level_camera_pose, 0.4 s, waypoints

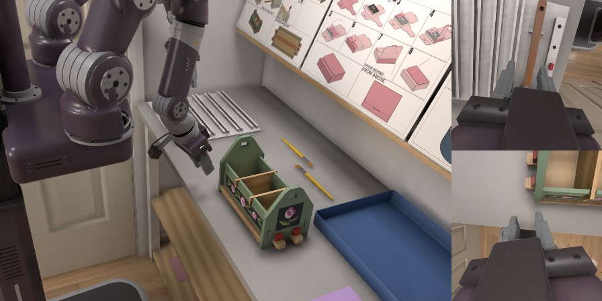R -14 646 949, 35 89 28, 63 0 -78, 30. L -89 607 1355, 15 93 -32, -91 0 -42, 41. Base. Camera 734, 4 53 85, 100 -7 0
R496662487535589528563500422030 L478652589515593468409500458041 B500500500

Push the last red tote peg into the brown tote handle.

R484663515538589524553500415030 L476651594514594469409500458041
